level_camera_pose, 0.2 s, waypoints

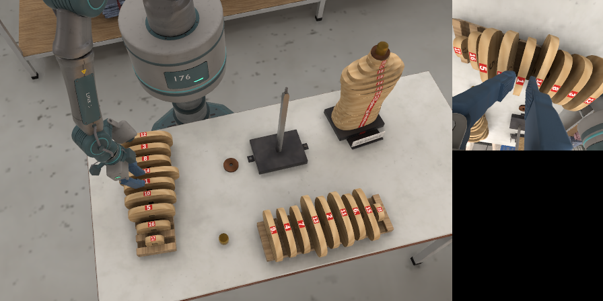R -318 1144 547, 26 96 5, -15 -1 99, 24. Base. Camera 1283, -4 88 48, 100 5 0
R421786387526596505485499599024 B500500500

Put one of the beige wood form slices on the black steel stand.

R422789387526596505485499599024
